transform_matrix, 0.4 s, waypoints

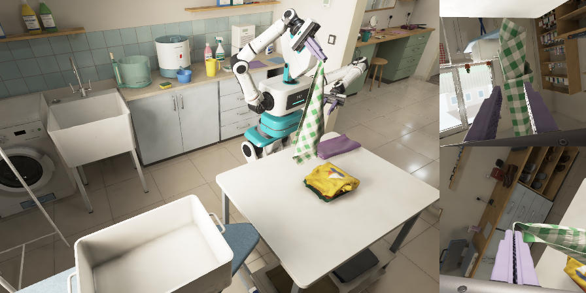R 435 -269 644, 88 -15 -45, -48 -24 -85, 2. L 371 -65 319, 35 -93 -13, 94 35 -1, 36. Base. Camera 1058 -1193 952, -68 45 -57, 57 82 -3
right matrix: -0.019 -0.476 0.879 0.435 -0.959 -0.239 -0.150 -0.269 0.281 -0.846 -0.452 0.644; gripper: 0.002
left matrix: -0.053 0.937 0.346 0.371 0.122 0.350 -0.929 -0.065 -0.991 -0.007 -0.133 0.319; gripper: 0.036
base: 0.000 0.000 0.000

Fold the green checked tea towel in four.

right matrix: -0.021 -0.470 0.882 0.442 -0.959 -0.239 -0.150 -0.271 0.281 -0.850 -0.446 0.645; gripper: 0.001
left matrix: -0.058 0.912 0.407 0.373 0.110 0.411 -0.905 -0.083 -0.992 -0.008 -0.124 0.324; gripper: 0.039
